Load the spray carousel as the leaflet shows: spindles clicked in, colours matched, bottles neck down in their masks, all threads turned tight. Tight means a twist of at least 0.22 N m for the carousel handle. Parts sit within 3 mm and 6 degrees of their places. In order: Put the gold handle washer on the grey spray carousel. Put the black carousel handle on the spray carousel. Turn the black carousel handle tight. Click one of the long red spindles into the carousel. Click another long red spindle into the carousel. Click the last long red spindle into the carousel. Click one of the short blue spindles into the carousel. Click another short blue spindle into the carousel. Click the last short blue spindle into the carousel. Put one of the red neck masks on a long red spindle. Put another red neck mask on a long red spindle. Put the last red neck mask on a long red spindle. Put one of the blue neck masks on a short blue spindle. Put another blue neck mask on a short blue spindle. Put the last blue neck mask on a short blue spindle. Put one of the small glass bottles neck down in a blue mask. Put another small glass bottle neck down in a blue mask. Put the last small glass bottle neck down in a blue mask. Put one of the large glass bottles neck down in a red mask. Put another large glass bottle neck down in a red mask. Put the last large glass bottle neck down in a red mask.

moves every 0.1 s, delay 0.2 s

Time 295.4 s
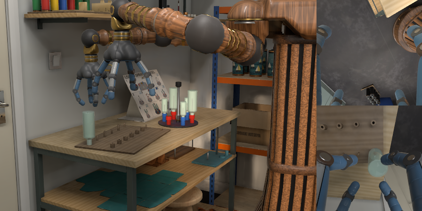C510 R422581718501600500405501468073t500454679i546500679m500546679r454500679e504509780 L467554626500600500527500596195t500610679i610500679m500390679r390500679e533502548

R500499501
hold
hold
hold
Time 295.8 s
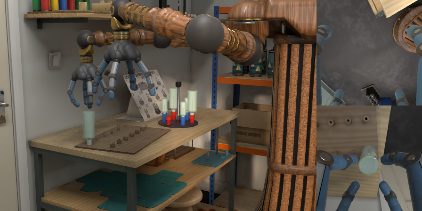C510 R419581716500600500405500469073t500454679i546500679m500546679r454500679e504510779 L467554627500600500527500596195t500610679i610500679m500390679r390500679e533502548

hold
hold
R502498502
hold
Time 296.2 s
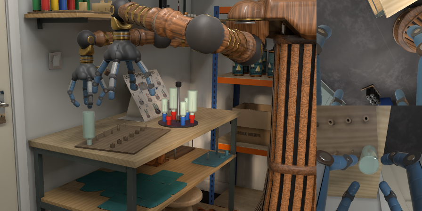C510 R419581716500600500405500469073t500454679i546500679m500546679r454500679e504510779 L467554626500600500527500596195t500610679i610500679m500390679r390500679e533502548

hold
hold
R502502501r499500500
R502505501
R502510501
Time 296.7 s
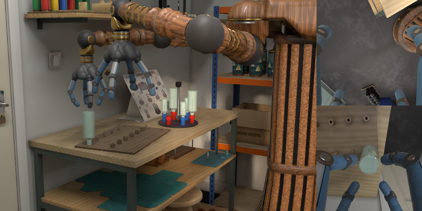C510 R419581716500600500405500469073t500454679i546500679m500546679r454500679e504510779 L467554627500600500527500596195t500610679i610500679m500390679r390500679e533502548

R501514501
R501517501
R502518500e500510496
R502517500e498508497
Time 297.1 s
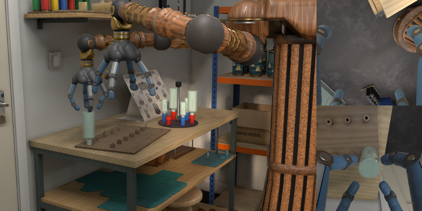C510 R419588716500600500405500469073t500454679i546500679m500546679r453500679e504513779 L467554627500600500527500596195t500610679i610500679m500390679r390500679e533502548

R502514501e498508497
R502509501
hold
R501499500
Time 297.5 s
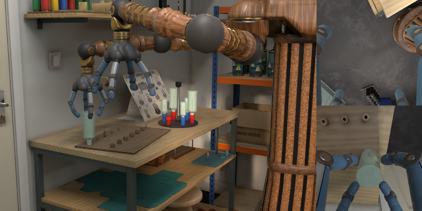C510 R419594716500600500405500469073t500454679i546500679m500546679r453500679e504516779 L467554627500600500527500596195t500610679i610500679m500390679r390500679e533502548

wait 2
R502499501
Rt500502500i498500500m500498500r503500500
Rt500508500i492500500m500492500r509500500
R502500501t500511500i488500500m500489500r512500500
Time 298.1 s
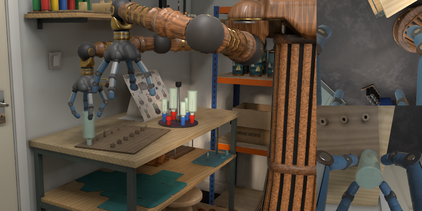C510 R419594716500600500405500469072t500454678i546500679m500546679r453500679e504516779 L467554627500600500527500596195t500610679i610500679m500390679r390500679e533502548

R502501501499500500500t500511500i488500500m500489500r512500500
Rt500504500i496500500m500496500r504500500
Rt500503499i495500498m500495498r506500498
Rt500506497i490500495m500489495r511500495
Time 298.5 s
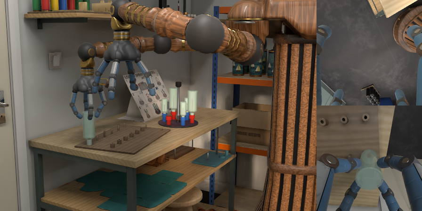C510 R419595716500600500405500469052t500464679i536500679m500536679r464500680e504517779 L467554627500600500527500596195t500610679i610500679m500390679r390500679e533502548

Rt500509495i486500493m500486493r515500493
R501499501t500509496i487500494m500487494
R501498501
R502494501
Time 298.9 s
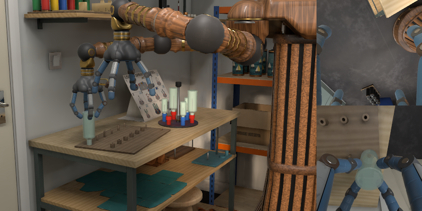C510 R419595716500600500405500469050t500465678i535500678m500535678r465500678e504517779 L467554627500600500527500596195t500610679i610500679m500390679r390500679e533502548

R502489501m500488495
R502481501
R504474503
R510472509500501500500e502484509
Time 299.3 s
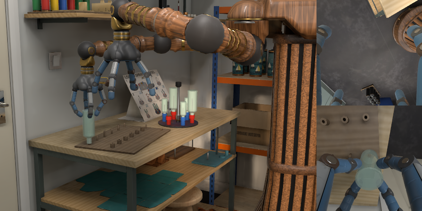C510 R419591716500600500405500469050t500465678i535500678m500535678r465500678e504515780 L467554627500600500527500596195t500610679i610500679m500390679r390500679e533502548

R517474517
R525477526500501500500
R533481533
R537484537500501500500e517490549
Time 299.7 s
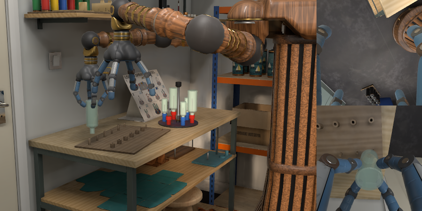C510 R426580723499600500405499470050t500465678i535500678m500535678r465500678e506508792 L467554626500600500527500596195t500610679i610500679m500390679r390500679e533502548

R538486539500501499500e520488547
R539487539500501498500e522491545
R538488540500502498500e524492543
R538488540e526494542
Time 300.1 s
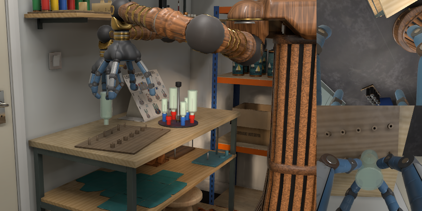C510 R442574739499600500404499472050t500465678i535500678m500535678r465500678e516503815 L467554627500600500527500596195t500610679i610500679m500390679r390500679e533502548

R539488540500501499500e529493541
R539488540500502499500e531495540
R538489541e532495537
R537488541e534494535
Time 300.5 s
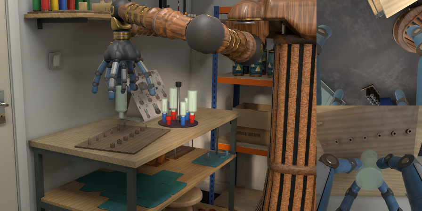C510 R458570757498600500403499474050t500465678i535500678m500535678r465500678e529499834 L467554627500600500527500596195t500610679i610500679m500390679r390500679e533502548

R537488541500501499500e537494534
R537487541499502499500e539494532
R537486541e540494529
R537486542500501498500e541495527
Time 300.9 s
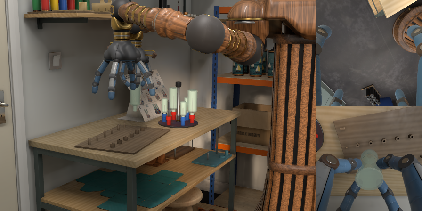C510 R474565774498600500403498476050t500465678i535500678m500535678r465500678e547496851 L467554627500600500527500596195t500610679i610500679m500390679r390500679e533502548

R536486542e543495525
R535486542500501499500
R536486542500502499500
R536487542e548497519
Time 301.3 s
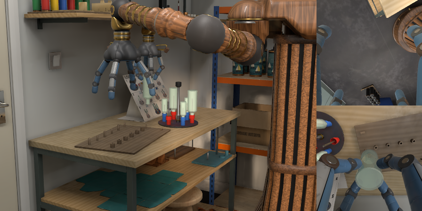C510 R489559792499600500403499477050t500465678i535500678m500535678r465500678e567493863 L467554627500600500527500596195t500610679i610500679m500390679r390500679e533502548

R536488542e548498516
R535489540e548501514
R533493538500501499500e545503511
R527499530e535505508
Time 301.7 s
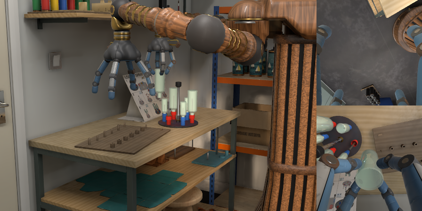C510 R504554810499600500402499478050t500465678i535500678m500535678r465500678e590493870 L467554627500600500527500596195t500610679i610500679m500390679r390500679e533502548

R519505522e523507505
R511509512e512507503
R505509505e504506502
R502505502e500503501
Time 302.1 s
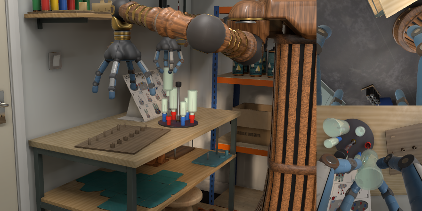C510 R513556820500600499402500479050t500465678i535500678m500535678r465500678e603496873 L467554627500600500527500596195t500610679i610500679m500390679r390500679e533502548

hold
hold
hold
hold
hold
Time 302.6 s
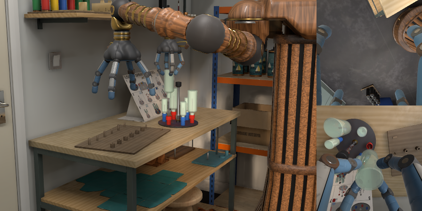C510 R513558821500600500402500479050t500465678i535500678m500535678r465500678e603497873 L467553627500600500527500596195t500610679i610500679m500390679r390500679e533502548

R500499499
hold
hold
hold
R502500500
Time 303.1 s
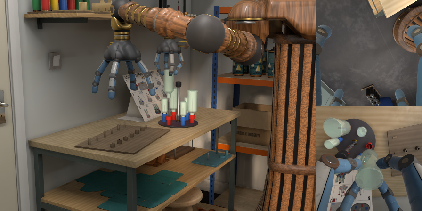C510 R513558821500600500402500479050t500465678i535500678m500535678r465500678e603497873 L467554627500600500527500596195t500610679i610500679m500390679r390500679e533502548

R502501500
R501503500
R501506500
R501511500
R501516500
